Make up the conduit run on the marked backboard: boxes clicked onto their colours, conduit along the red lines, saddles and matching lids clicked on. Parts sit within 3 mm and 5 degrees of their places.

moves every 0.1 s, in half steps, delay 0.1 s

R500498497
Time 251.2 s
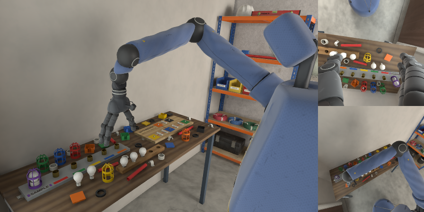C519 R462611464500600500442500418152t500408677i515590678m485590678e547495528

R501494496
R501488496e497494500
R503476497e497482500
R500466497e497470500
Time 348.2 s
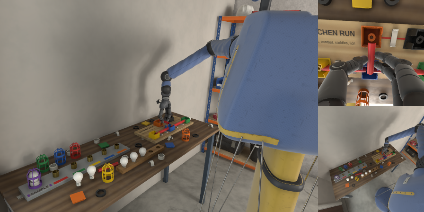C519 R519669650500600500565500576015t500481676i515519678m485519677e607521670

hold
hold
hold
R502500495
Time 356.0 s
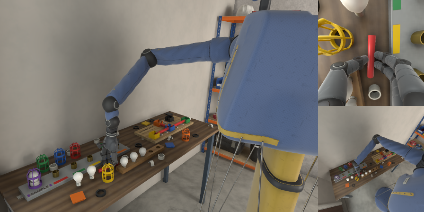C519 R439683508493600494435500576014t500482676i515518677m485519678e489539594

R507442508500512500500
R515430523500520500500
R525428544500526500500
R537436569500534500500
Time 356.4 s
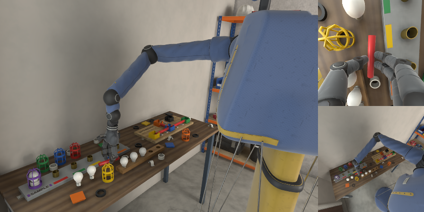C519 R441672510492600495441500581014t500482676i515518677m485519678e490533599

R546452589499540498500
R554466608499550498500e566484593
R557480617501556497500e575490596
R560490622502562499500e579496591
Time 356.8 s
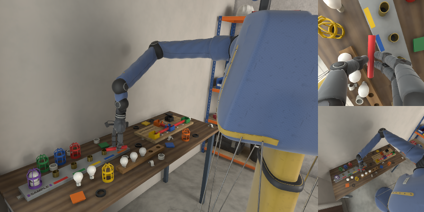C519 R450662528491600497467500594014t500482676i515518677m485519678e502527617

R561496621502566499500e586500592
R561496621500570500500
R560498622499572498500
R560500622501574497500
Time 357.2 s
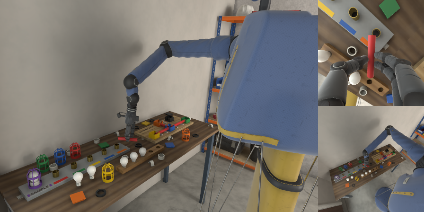C519 R462661554491600501514500599014t500482676i515518677m485519678e520526636

R560498622502574499500e596498568
R560498620502576499500e598496564
R560498622502576499500e603498561
R560498622502578499500e601498553
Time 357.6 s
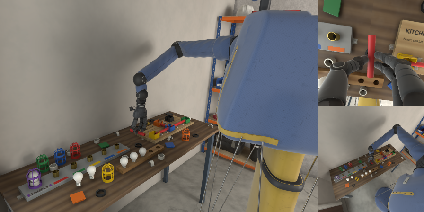C519 R475661580493600505563501578014t500482676i515518677m485519678e541526651

R561498624502578499500e604496550
R560496622500576500500e601494542
R560496622500574500500
R560496622502572499500
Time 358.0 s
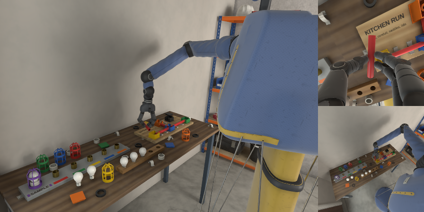C519 R487661607497600507595500532014t500482676i515518677m485519678e564525661

R560498622502568499500
R558498623502566499500
R561498624502562499500e589492519
R560496620501558502500e581488514
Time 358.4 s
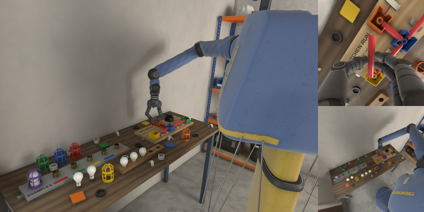C519 R500661633502600508598500482014t500482676i515518677m485519678e585525667

R558498616501552502500
R555500607502544499500
R548502593502534499500
R538506575502526499500
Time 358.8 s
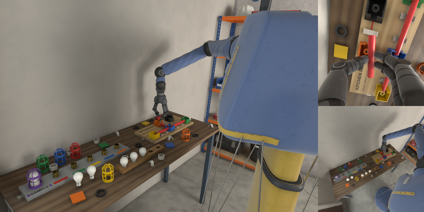C519 R512661658505600506584500446014t500482676i515518677m485519678e602523670

R532510560503520501500
R520516535501512502500
R513520518500506500500
R506522506
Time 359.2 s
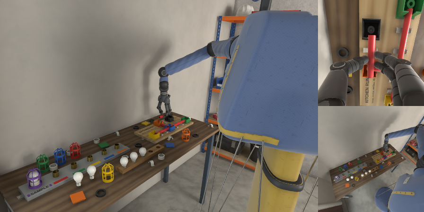C519 R519664671505600506575500434014t500482676i515518677m485519678e608523670

R500518500
R501510497503500501500
hold
hold
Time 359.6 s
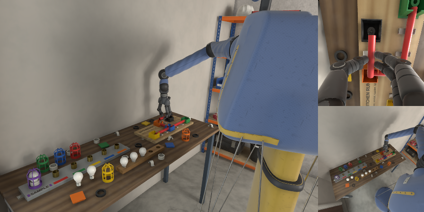C519 R519669672506600506574500433014t500482676i515518677m485519678e606525670

hold
hold
R502500499
R500504500500498500500
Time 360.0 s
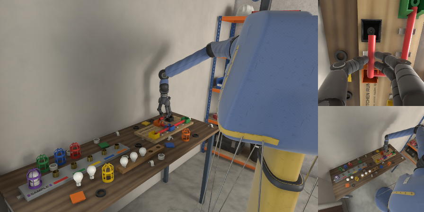C519 R519669672506600506574500433014t500482676i515518677m485519678e607525670

R500510500
R501514497
R501516497
R501516497
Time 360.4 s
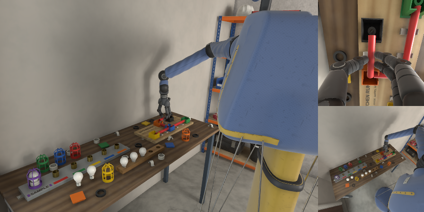C519 R519671672506600506575500434014t500482676i515518677m485519678e605525670

R503516498
R503514498
R501510497e486502499
R501506497
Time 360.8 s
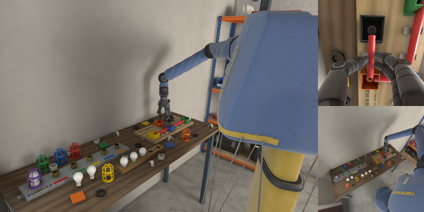C519 R519676672506600506575500434014t500482676i515518677m485519678e604527669

R501502497
hold
hold
hold
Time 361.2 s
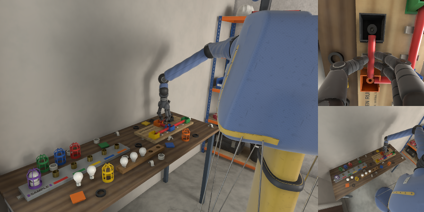C519 R519677672506600506575500434014t500482676i515518677m485519678e603527669

R501498497t500503499i500497499m500497499
Rt500501500i500499500m500499500
Rt500499500i500502500m500502500
R502490499t500497500i500503500m500503500
R503472498t500496500i500504500m500504500
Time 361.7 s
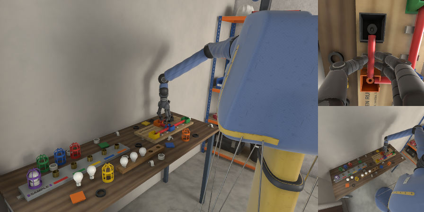C519 R519677672506600506575500434017t500480676i515519678m485521678e602527669

R503452496t500491500i500508500m500508500
R500444496m500506500
R492450493t500494500i500506500
R476468481500506500500
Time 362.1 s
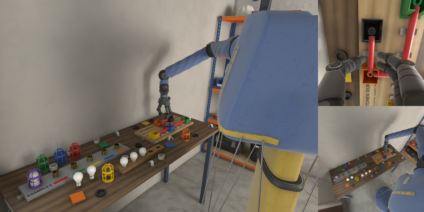C519 R519668672505600506575500434032t500472676i515526678m485527678e606524670

R455484468500512500500m500501500
R429492451498520501500
R410494438497526504500e412508490
R399494426496534505500
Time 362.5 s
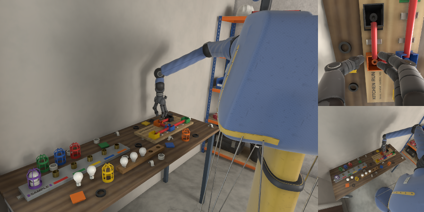C519 R507666665505600505567500426035t500470676i515528678m485528678e599525669

R392492423495540507500
R392494423495546507500
R392496423496548509500
R391496421497550511500
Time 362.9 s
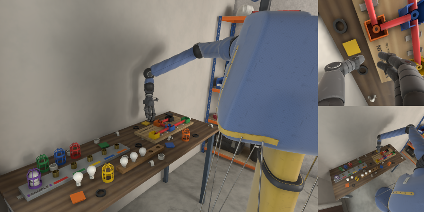C519 R484665650501600501542500409035t500470676i515528678m485528678e580527666

R391496421497552511500e417522471
R392496423497552511500e418520468
R390494422500552512500
R393498420501550511500
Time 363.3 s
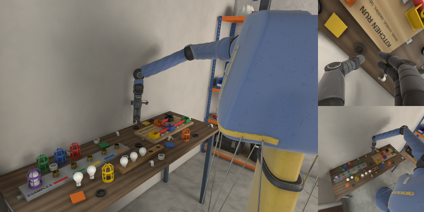C519 R461665634495600499506500400035t500470676i515528678m485528678e563531660

R391496421501548511500
R392500423501544511500
R393504425501540511500e408526442
R402514431502534508500
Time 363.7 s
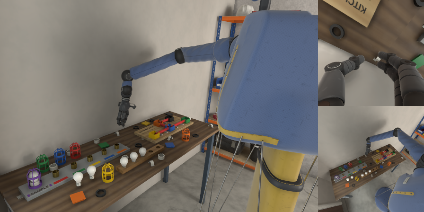C519 R437666618489599503472500404036t500470676i515528678m485528678e544538651

R416520444503526505500
R444528462502516503500
R469530481502510503500
R488528495
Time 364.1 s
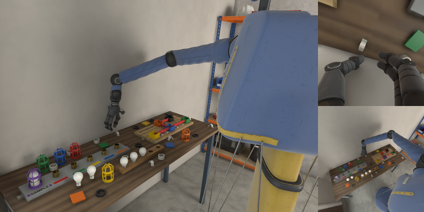C519 R421671609487599506457500410036t500470676i515528678m485528678e528543639

R497520499
R500508500
hold
hold
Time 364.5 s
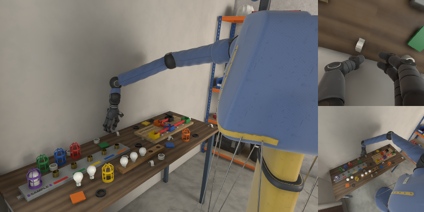C519 R420675608486599507456500410036t500470676i515528678m485528678e526546637

hold
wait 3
R503496498
hold
hold
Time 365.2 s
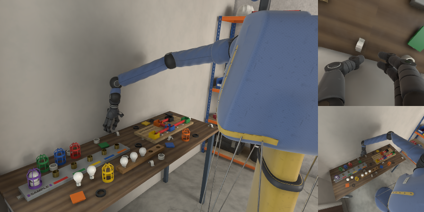C519 R420675608486599507456500410036t500470676i515528678m485528678e526546637

hold
R504482495500496500500
R508472493500492500500
R513480490501478502500
R520500486500466500500
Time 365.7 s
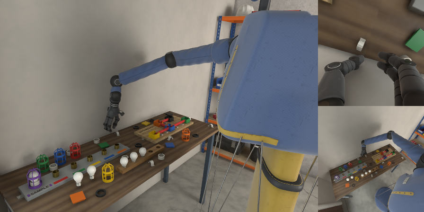C519 R421672608486599506459500409036t500470676i515528678m485528678e527544638

R515514489500466500500
R506516494500476500500e499500498
R501510497500486500500
hold
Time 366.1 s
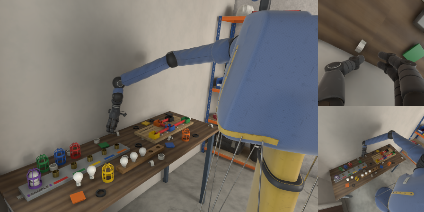C519 R423675606484599503480500402036t500470676i515528678m485528678e529544640

hold
hold
R499508498
R497522499500502500500
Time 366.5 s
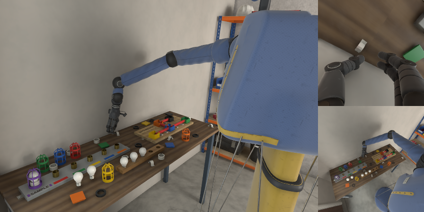C519 R423675606484599503481500402036t500470676i515528678m485528678e529543640

R496528497
R495526498
R496518497
R501510497
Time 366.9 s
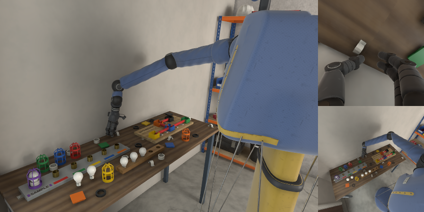C519 R422681607485599503480500402036t500470676i515528678m485528678e527547637

R511502499
R520498498
R524496498
R523496496
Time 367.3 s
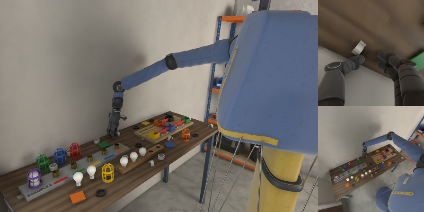C519 R424683607485599503480500402036t500470676i515528678m485528678e528548638

R522498499
R522498499
R522496499
R523496496
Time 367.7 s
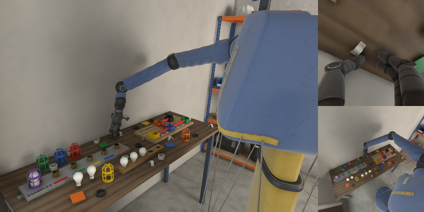C519 R429683607484599503480500402036t500470676i515528678m485528678e532548641

R524496498
R525496500
R524496498
R521498497
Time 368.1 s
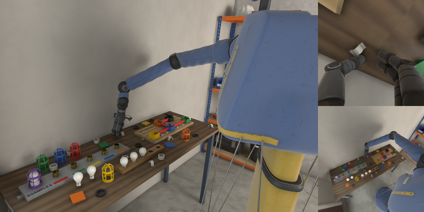C519 R433682607484599503480500402036t500470676i515528678m485528678e535547643

R512498498
R505496497
R499490498
R496484497
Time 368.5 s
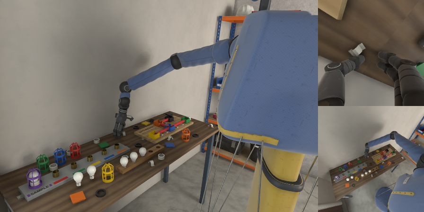C519 R435683607484599503480500402036t500470676i515528678m485528678e537547644

R499474498e493486499
R505468497499498498500
R512464505499480494500
R520466514500460488500
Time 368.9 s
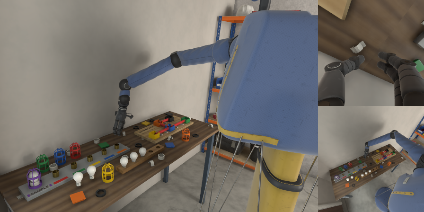C519 R435678607485599502482500402036t500470676i515528678m485528678e537544645

R523472524500444484500
R525484527502438478500
R520492523502450483500
R516496516503468489500
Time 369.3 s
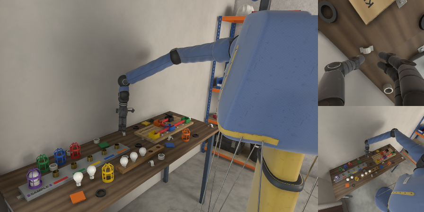C519 R440673612497600499521500402036t500470676i515528678m485528678e536539645

R510496510502484495500
hold
hold
hold
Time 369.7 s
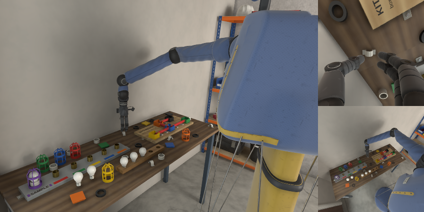C519 R442673614500600499531499405036t500470676i515528678m485528678e534537645

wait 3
R503498496
hold
hold
R501496497
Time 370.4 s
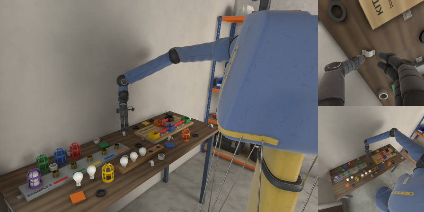C519 R442674614500600499531499405036t500470676i515528678m485528678e534537645

hold
R501502502502496499500t500497500i500503500m500503500
R506514510503490501500e493502495
R507524512501488502500t500497500
R504530507500492500500
R503530501500494500500
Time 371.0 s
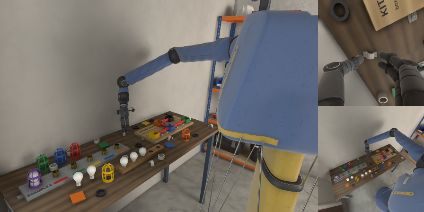C519 R442677616500600500536500407041t500468676i515531678m485531678e533537644

R501522497
R502510499
R501502497
hold
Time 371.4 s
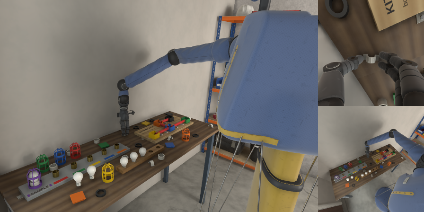C519 R442682616500600500539500408042t500467676i515531678m485531678e532540643

hold
Rt500508500i500492500m500492500
Rt500511500i500489500m500488500
Rt500511500i500489500m500488500
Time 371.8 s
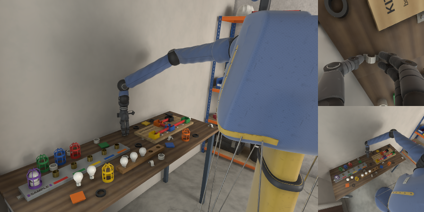C519 R442682616500600500539500408035t500471676i515528678m485528678e532540643

Rt500501500i500499500m500498500
Rt500504499i500497499m500497499
Rt500506498i500496499m500496498
Rt500505499i500496500m500496499
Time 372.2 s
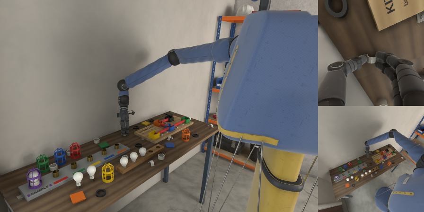C519 R442682616500600500539500408021t500477676i515521677m485521678e532540643

Ri500498500
Rt500503499i500497499m500496499
Rt500505499
hold
R502492499t500505498i500497499m500495499
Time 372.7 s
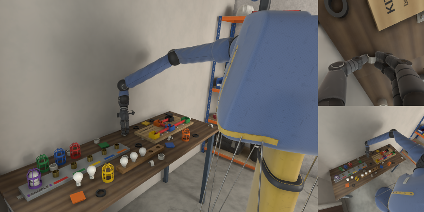C519 R442682616500600500539500408019t500479676i515520677m485520678e532540643

R503482498t500505498
R505468497i500496499
R508452498500498500500
R523442501500494500500
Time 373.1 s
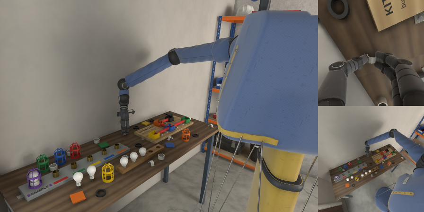C519 R443680616500600500539500408018t500479676i515520677m485520678e533539644

R546438504502490499500
R574444509502486499500t500506498m500494498
R597454514499482498500t500507498i500495499e575466547
R618468518499480498500t500508498m500493498e594472553
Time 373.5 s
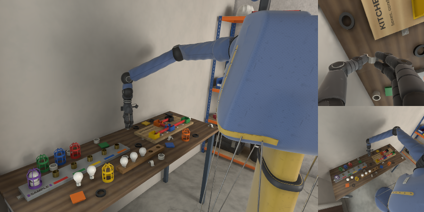C519 R451668617499600501545501411018t500479676i515520677m485520678e542532651

R627480518499476498500e598482548
R633490517499474498500t500508497i500494498e606486546
R633494517499472498500
R632498518499474498500
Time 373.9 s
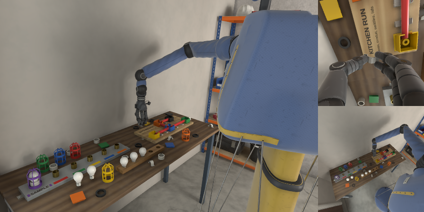C519 R477663621499600501559501419017t500480676i515519678m485520678e564526661

R630500519501476497500
R620502517501480497500t500506498i500495499
R606502514499482498500t500505498i500496499m500494498e589492516
R588506510499486498500
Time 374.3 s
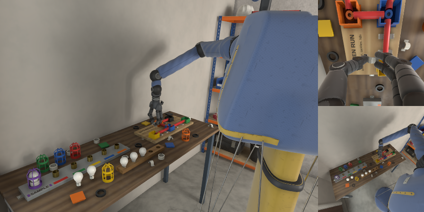C519 R503664625500600501572501431017t500480676i515519678m485520678e587525668

R571508508499492498500
R551514506499496498500m500495498
R531520501499496498500
R513524499
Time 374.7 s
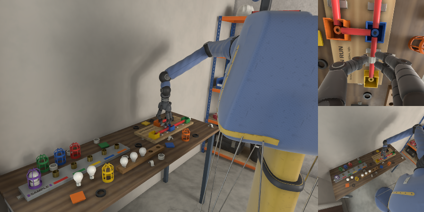C519 R519666627500600500577500436018t500479676i515519678m485520678e601524669

R503522498
R502514499
hold
hold
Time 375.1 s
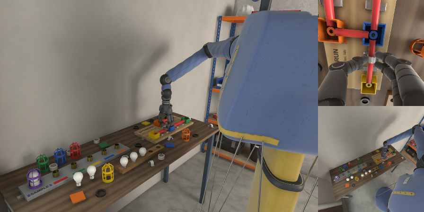C519 R520671627501600500578499437018t500479676i515519678m485520678e600526669

hold
hold
R501502497501498497500
R501508497500494496500
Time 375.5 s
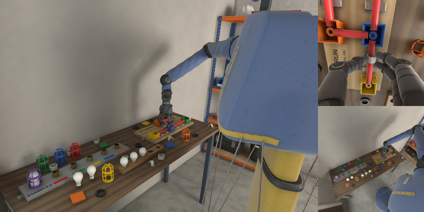C519 R520671627501600500578499437018t500479676i515519678m485520678e601526669

R501510497
R502510499
R503510498
R503510496
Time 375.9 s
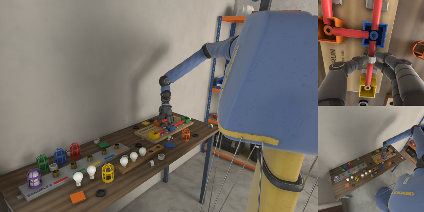C519 R520674628503600500579498439018t500479676i515519678m485520678e598527669

R501506497
R501502497
R501500497
hold
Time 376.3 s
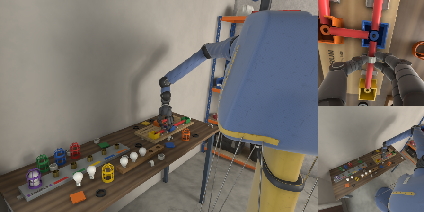C519 R520676628503600500579498439018t500479676i515519678m485520678e597528669

hold
hold
hold
Rt500503499i500498499m500498499
Rt500499500i500499500m500499500
